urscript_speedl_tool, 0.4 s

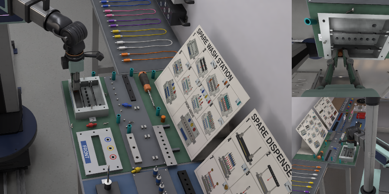R -170 1088 1275, 0 100 1, 33 0 -94, 15. Base. Camera 1137, 6 66 75, 100 -9 0

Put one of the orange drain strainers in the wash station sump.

speedl(in_tool([0.000, -0.001, 0.012, 0.00, 0.00, 0.00]), a=5)
rq_move(228)
set_base([0.000, 0.000, 0.000])
